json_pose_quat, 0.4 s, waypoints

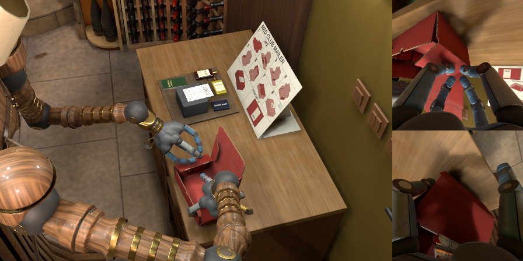R 607 -114 854, 1 29 -96, -100 6 0, 138, tips 0 -81 179, 121 0 175, -1 77 179, -123 0 175. L 620 91 912, 62 -42 -67, -11 79 -60, 23, tips 0 21 179, 22 0 179, 0 -21 179, -20 0 179. Base. Camera 224 -901 2329, 24 59 -77, 93 -38 0
{"right": {"position": [0.607, -0.114, 0.854], "rotation": [0.107, -0.679, 0.719, 0.103], "gripper": 0.138, "thumb": [0.000, -0.081, 0.179], "index": [0.121, 0.000, 0.175], "middle": [-0.001, 0.077, 0.179], "ring": [-0.123, 0.000, 0.175]}, "left": {"position": [0.620, 0.091, 0.912], "rotation": [0.296, -0.153, 0.900, -0.281], "gripper": 0.023, "thumb": [0.000, 0.021, 0.179], "index": [0.022, 0.000, 0.179], "middle": [0.000, -0.021, 0.179], "ring": [-0.020, 0.000, 0.179]}, "base": [0.000, 0.000, 0.000]}

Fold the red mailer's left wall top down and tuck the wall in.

{"right": {"rotation": [0.106, -0.680, 0.718, 0.104], "gripper": 0.123, "thumb": [0.000, -0.063, 0.178], "index": [0.121, 0.000, 0.176], "middle": [0.000, 0.054, 0.177], "ring": [-0.129, 0.000, 0.171]}, "left": {"position": [0.624, 0.143, 0.904], "rotation": [0.232, -0.139, 0.871, -0.409], "index": [0.021, 0.001, 0.179], "ring": [-0.021, 0.000, 0.179]}}
